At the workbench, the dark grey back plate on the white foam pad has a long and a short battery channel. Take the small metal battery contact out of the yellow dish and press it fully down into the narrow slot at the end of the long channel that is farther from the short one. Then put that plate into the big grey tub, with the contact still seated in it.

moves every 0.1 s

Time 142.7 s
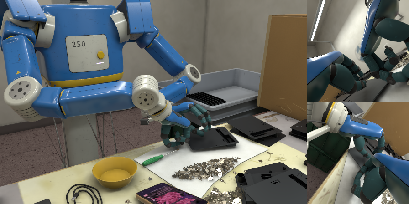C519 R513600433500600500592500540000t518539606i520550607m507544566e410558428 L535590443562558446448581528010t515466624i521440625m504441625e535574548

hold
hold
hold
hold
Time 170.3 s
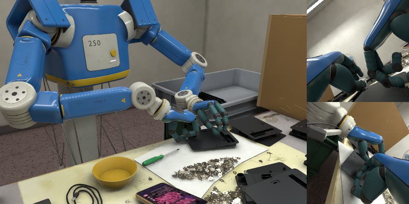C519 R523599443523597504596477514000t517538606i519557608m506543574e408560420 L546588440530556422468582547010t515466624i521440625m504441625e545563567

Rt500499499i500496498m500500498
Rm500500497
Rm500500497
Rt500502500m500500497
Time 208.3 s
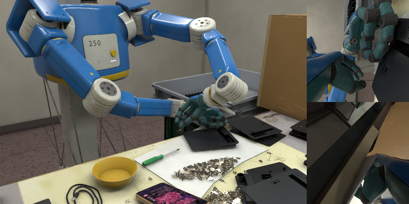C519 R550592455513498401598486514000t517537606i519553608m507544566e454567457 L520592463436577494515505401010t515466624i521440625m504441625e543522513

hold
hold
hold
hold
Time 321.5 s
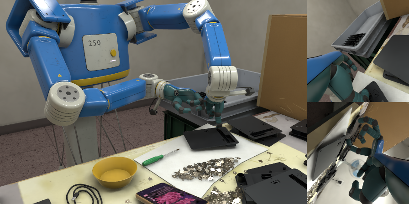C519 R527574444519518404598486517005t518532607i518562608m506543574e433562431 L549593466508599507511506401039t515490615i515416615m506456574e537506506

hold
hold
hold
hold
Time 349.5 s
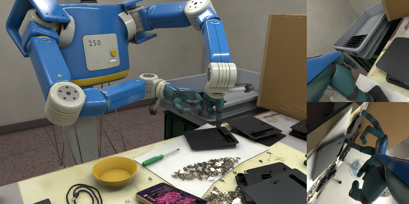C519 R527574444519518404598486517005t518532607i518562608m506543574e433562431 L549591468508599507511506401051t515501625i515405625m506465576e539504508

hold
L500500500
hold
L499500501
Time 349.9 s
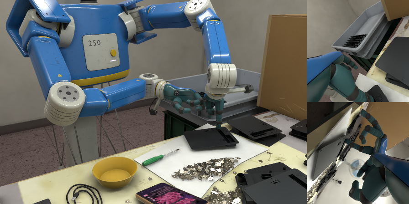C519 R527574444519518404598486517005t518532607i518562608m506543574e433562431 L549592468508599507511506401051t515501625i515405625m506465576e539504508

L499501501
hold
L500501501
L500502501
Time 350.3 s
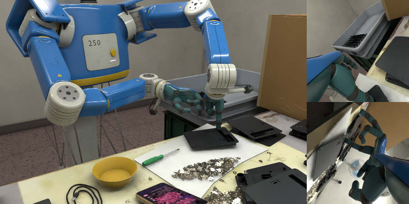C519 R527574444519518404598486517005t518532607i518562608m506543574e433562431 L549592468508599506511505401051t515501625i515405625m506465576e539504508

hold
L499502501
L499502501
L499503501
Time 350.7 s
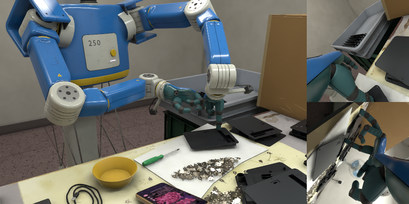C519 R527574444519518404598486517005t518532607i518562608m506543574e433562431 L549592468508600506511505401051t515502625i515405625m506465576e539504508

hold
L500503501t500499500
hold
hold
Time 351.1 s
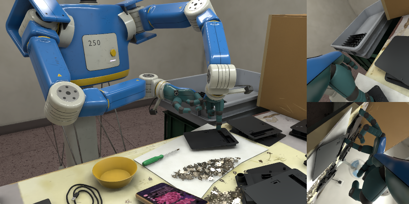C519 R527574444519518404598486517005t518532607i518562608m506543574e433562431 L549593468508600505511504401051t515502624i515405625m506465576e539505508

hold
hold
hold
hold
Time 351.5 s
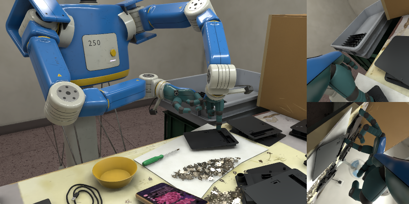C519 R527574444519518404598486517005t518532607i518562608m506543574e433562431 L549593468508600505511504401052t514502624i515405625m506465576e539505508

hold
hold
hold
hold
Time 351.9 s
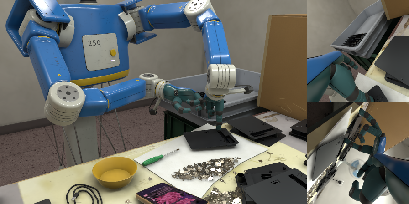C519 R527574444519518404598486517005t518532607i518562608m506543574e433562431 L549593468508600505511504401052t514502624i515405625m506465576e539505508

hold
hold
hold
hold
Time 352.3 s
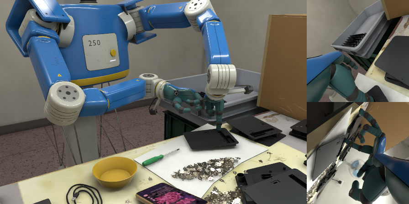C519 R527574444519518404598486517005t518532607i518562608m506543574e433562431 L549593468508600505511504401052t514502624i515405625m506465576e539505508

hold
hold
hold
hold
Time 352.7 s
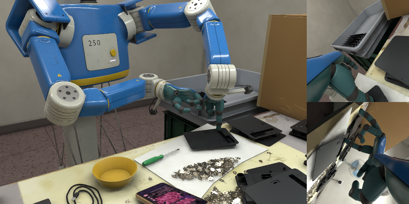C519 R527574444519518404598486517005t518532607i518562608m506543574e433562431 L549593468508600505511504401052t514502624i515405625m506465576e539505508

hold
hold
hold
hold
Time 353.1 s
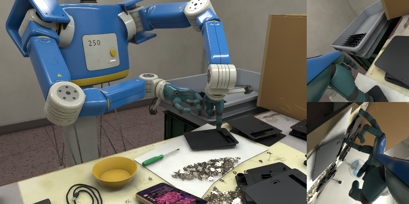C519 R527574444519518404598486517005t518532607i518562608m506543574e433562431 L549593468508600505511504401052t514502624i515405625m506465576e539505508

L499501501
L499499501
L499498501
L499497501
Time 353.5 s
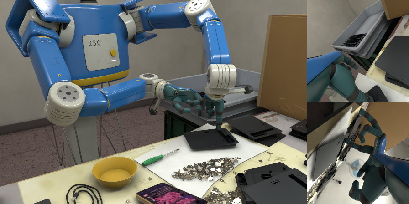C519 R527574444519518404598486517005t518532607i518562608m506543574e433562431 L549592468508600506511505401052t515502624i515405625m506465576e539504508

L498496501
L498495501
L498493501
L498491501
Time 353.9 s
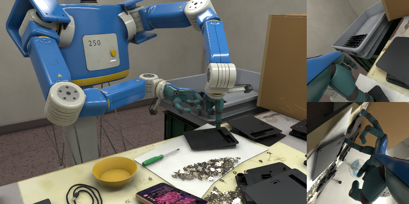C519 R527574444519518404598486517005t518532607i518562608m506543574e433562431 L549591468508599507511506401051t515501625i515405625m506465576e539504509

L497490500
L497490500
L497491500
L497491501
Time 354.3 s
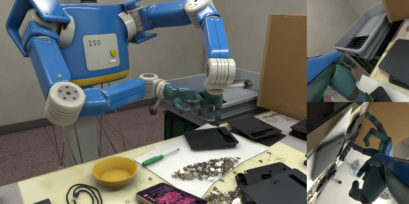C519 R527574444519518404598486517005t518532607i518562608m506543574e433562431 L548588468508599507511506401051t515501625i515405625m506465576e539501509

hold
hold
hold
hold
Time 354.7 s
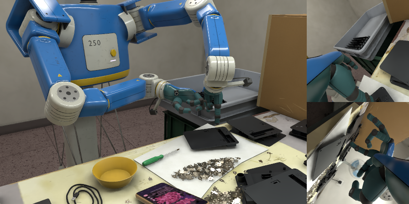C519 R527574444519518404598486517005t518532607i518562608m506543574e433562431 L547587468508599507511506401051t515501625i515405625m506465576e539500509

hold
hold
hold
hold
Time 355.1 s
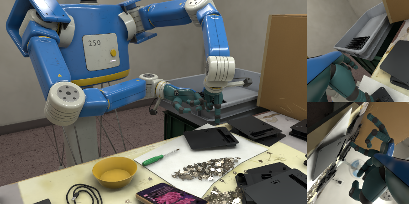C519 R527574444519518404598486517005t518532607i518562608m506543574e433562431 L547587468508599507511506401051t515501625i515405625m506465576e539500509

hold
hold
hold
hold
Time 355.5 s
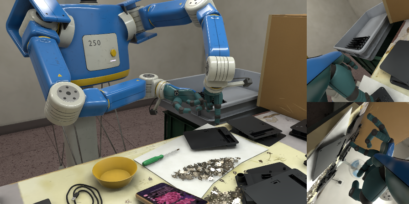C519 R527574444519518404598486517005t518532607i518562608m506543574e433562431 L547587468508599507511506401051t515501625i515405625m506465576e539500509

hold
hold
hold
hold
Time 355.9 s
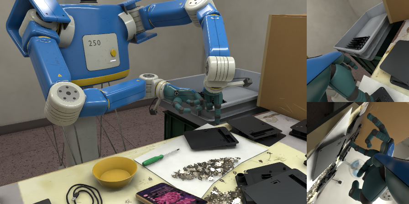C519 R527574444519518404598486517005t518532607i518562608m506543574e433562431 L547587468508599507511506401051t515501625i515405625m506465576e539500509

hold
hold
hold
hold
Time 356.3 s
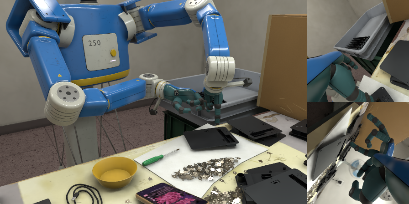C519 R527574444519518404598486517005t518532607i518562608m506543574e433562431 L547587468508599507511506401051t515501625i515405625m506465576e539500509

hold
hold
hold
hold
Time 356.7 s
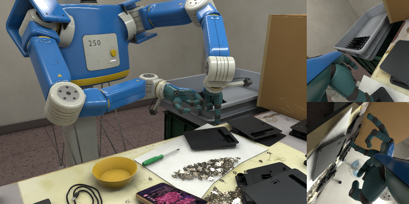C519 R527574444519518404598486517005t518532607i518562608m506543574e433562431 L547587468508599507511506401051t515501625i515405625m506465576e539500509

hold
hold
hold
hold
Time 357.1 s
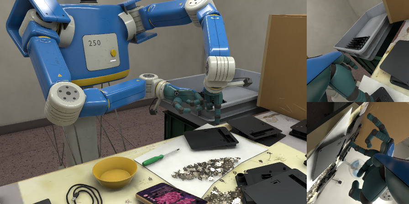C519 R527574444519518404598486517005t518532607i518562608m506543574e433562431 L547587468508599507511506401051t515501625i515405625m506465576e539500509

hold
hold
hold
hold
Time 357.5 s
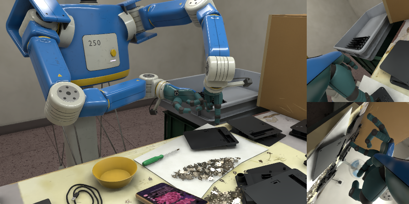C519 R527574444519518404598486517005t518532607i518562608m506543574e433562431 L547587468508599507511506401051t515501625i515405625m506465576e539500509

hold
L501502501
L502505502
L502507502
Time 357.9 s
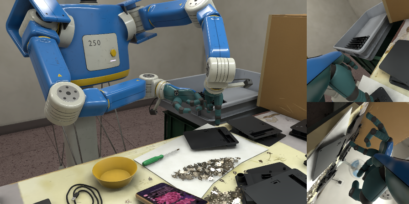C519 R527574444519518404598486517005t518532607i518562608m506543574e433562431 L548588468508599507511506401051t515501625i515405625m506465576e539501509

L502506502
L501505502
L500503501
L499502500
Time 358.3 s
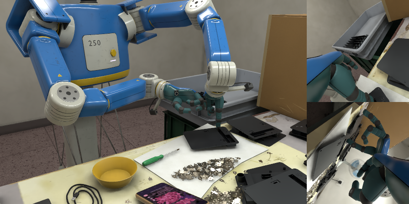C519 R527574444519518404598486517005t518532607i518562608m506543574e433562431 L549590469508599507511506401051t515501625i515405625m506465576e539503509

L499502500
L499501501
L499501501
L499501501
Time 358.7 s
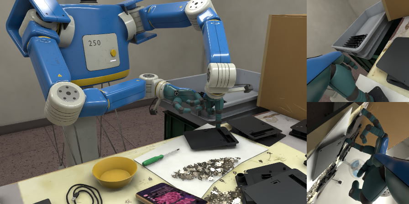C519 R527574444519518404598486517005t518532607i518562608m506543574e433562431 L549592469508599507511506401051t515501625i515405625m506465576e539504509

L499502501
L500502501
L500503501
L500503501
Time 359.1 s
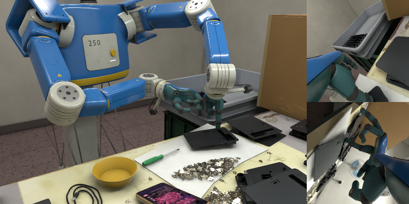C519 R527574444519518404598486517005t518532607i518562608m506543574e433562431 L549592469508599506511505401051t514501625i515405625m506465576e539504509

L500504501
L500504501
L500505501
L500506501
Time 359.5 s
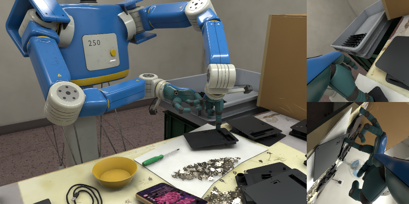C519 R527574444519518404598486517005t518532607i518562608m506543574e433562431 L549593469508600505511504401051t514501624i515405625m506465576e540504509

L499506502
hold
hold
L500505501
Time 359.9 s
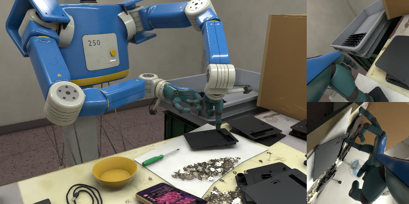C519 R527574444519518404598486517005t518532607i518562608m506543574e433562431 L549593469508600505511504401052t515502624i515405625m506465576e540504509

hold
hold
hold
hold
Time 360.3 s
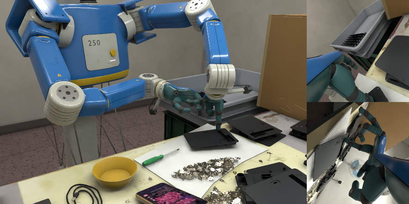C519 R527574444519518404598486517005t518532607i518562608m506543574e433562431 L549593469508600504511504401052t515502624i515405625m506465576e540505509

hold
hold
hold
hold
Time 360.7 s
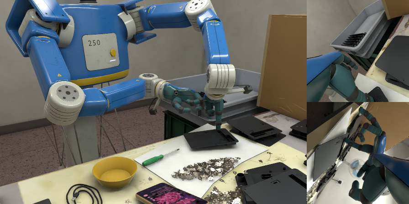C519 R527574444519518404598486517005t518532607i518562608m506543574e433562431 L549593469508600504511504401052t515502624i515405625m506465576e540505509

hold
hold
hold
hold
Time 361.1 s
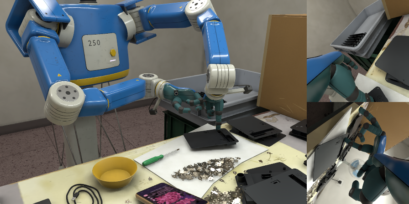C519 R527574444519518404598486517005t518532607i518562608m506543574e433562431 L549593469508600504511504401052t515502624i515405625m506465576e540505509

hold
hold
hold
hold
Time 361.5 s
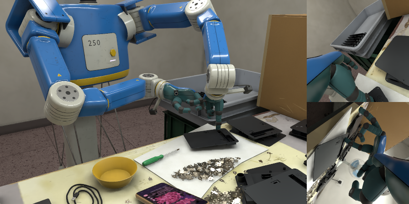C519 R527574444519518404598486517005t518532607i518562608m506543574e433562431 L549593469508600504511504401052t515502624i515405625m506465576e540505509

hold
hold
hold
hold
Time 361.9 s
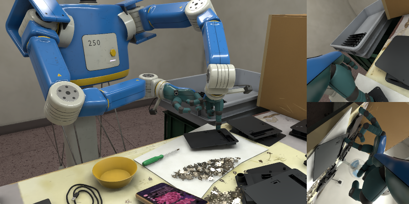C519 R527574444519518404598486517005t518532607i518562608m506543574e433562431 L549593469508600504511504401052t515502624i515405625m506465576e540505509

hold
L500503501
L499501501
L499500501
